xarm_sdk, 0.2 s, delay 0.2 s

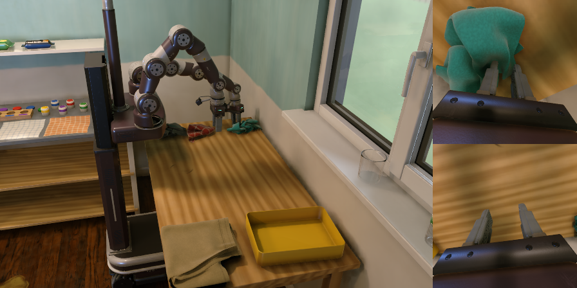R 386 -161 237, 0 1 -100, 1 100 1, 50. L 620 259 29, 7 -9 -99, -58 81 -11, 27. Base. Camera -46 -1781 1074, 22 84 -49, 97 -25 1
right.set_servo_cartesian([385.7, -160.8, 236.8, 179.4, 0.2, 179.7])
right.set_gripper_position(456)
left.set_servo_cartesian([620.4, 259.0, 29.0, -173.5, 0.2, -144.1])
left.set_gripper_position(244)
base.move(0.0, 0.0, 0.0)

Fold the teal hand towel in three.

right.set_servo_cartesian([385.9, -160.7, 236.8, 179.4, 0.2, 179.7])
left.set_servo_cartesian([622.4, 254.2, 26.4, -174.1, 0.1, -144.1])
left.set_gripper_position(91)
base.move(0.0, 0.1, 0.0)
